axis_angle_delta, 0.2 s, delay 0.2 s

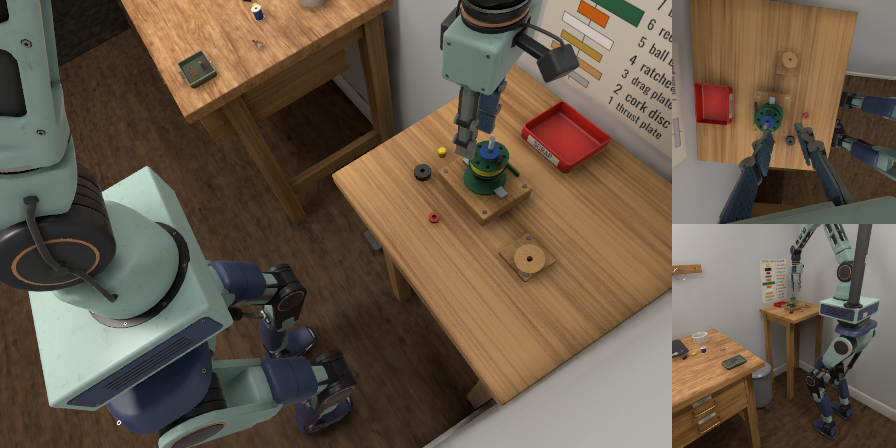R 517 -85 999, -1 -1 -100, -93 -36 1, 39. Base. Camera 243 -357 1479, 8 48 -87, 85 -50 -19

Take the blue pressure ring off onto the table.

position: 3.4 0.0 -3.9; rotation: 0.28 -0.95 -0.12 0.2
base: 0.0 0.0 0.0
